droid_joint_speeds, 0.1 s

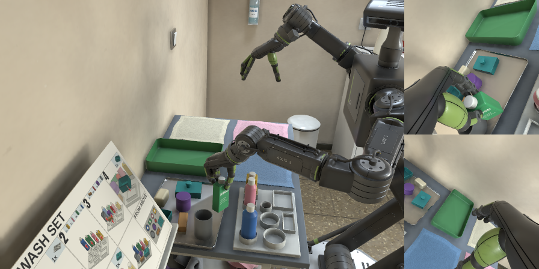R joints 121 15 -83 101 -94 96 -94, 426 27 393, 0 0 -100, 100 0 0, 96, tips 15 -12 123, 21 106 124, 4 106 125, -13 107 122, -28 104 102. L joints 70 69 -69 97 88 -56 -8, 517 333 154, 0 0 -100, -84 54 0, 23, tips 15 -27 125, 24 -64 126, 7 -65 125, -10 -43 56, -22 -41 51. Torso joints 419. Base. Camera 422 1255 818, 15 -87 -47, -99 -17 1

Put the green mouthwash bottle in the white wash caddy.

[0.00, 0.00, 0.00, 0.00, 0.00, 0.00, 0.00, 0.00, 0.000, 0.000, 0.000, 0.000, 0.000, 0.000, 0.000, 0.000, 0.000, 0.000, 0.000, 0.000, 0.000, 0.000, 0.000, -0.03, 0.15, -0.04, 0.41, -0.63, 0.00, 1.11, 0.91, 0.000, 0.000, 0.000, 0.000, 0.000, 0.000, 0.000, 0.000, 0.000, 0.000, 0.000, 0.000, 0.000, 0.000, 0.000, 0.000, 0.000, 0.000, 0.00]
